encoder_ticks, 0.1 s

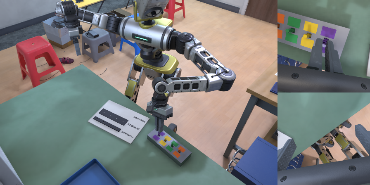R joints 124 66 -89 118 -62 111 -80, 326 -271 257, 0 0 -100, -68 -74 0, 110. L joints 81 59 -81 114 -115 91 37, 467 287 72, 31 19 -93, -24 -93 -27, 7. Torso joints 303. Base. Camera 1056 518 879, -64 -36 -68, -49 87 -1
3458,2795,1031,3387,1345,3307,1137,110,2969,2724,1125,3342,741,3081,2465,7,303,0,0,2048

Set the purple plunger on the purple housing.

3458,2795,1031,3387,1345,3307,1137,110,2965,2722,1121,3344,732,3081,2469,0,303,0,0,2048
